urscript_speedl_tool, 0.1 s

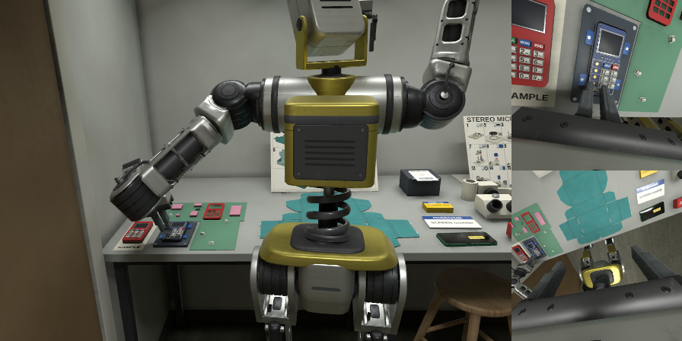R 257 34 1181, 0 100 0, 99 0 -17, 110. L -293 539 1130, 25 94 25, 97 -24 -7, 12. Base. Camera 589, -1 31 95, 100 3 0

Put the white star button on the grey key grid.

speedl(in_tool([0.000, 0.000, 0.000, 0.00, 0.00, 0.00]), a=5) # right
rq_move(0) # right
speedl(in_tool([-0.011, -0.003, 0.014, 0.00, 0.00, 0.00]), a=5) # left
rq_move(235) # left
set_base([0.000, 0.000, 0.00])
